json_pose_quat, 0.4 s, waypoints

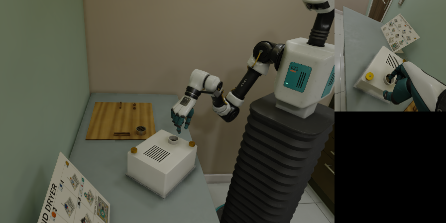R 442 -254 174, 0 1 -100, 99 15 0, 21, tips 14 22 125, 15 71 126, 6 44 73, -10 41 64, -22 40 57. Base. Camera 1142 363 761, -61 -63 -48, -74 66 8
{"arm": {"position": [0.442, -0.254, 0.174], "rotation": [0.002, -0.653, -0.757, -0.003], "gripper": 0.021, "thumb": [0.014, 0.022, 0.125], "index": [0.015, 0.071, 0.126], "middle": [0.006, 0.044, 0.073], "ring": [-0.010, 0.041, 0.064], "little": [-0.022, 0.040, 0.057]}, "base": [0.000, 0.000, 0.000]}

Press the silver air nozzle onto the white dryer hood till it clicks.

{"arm": {"position": [0.445, -0.361, 0.160], "rotation": [0.000, -0.748, -0.664, -0.001], "gripper": 0.020, "index": [0.015, 0.071, 0.125], "middle": [0.006, 0.043, 0.074], "ring": [-0.010, 0.041, 0.065], "little": [-0.021, 0.039, 0.060]}}
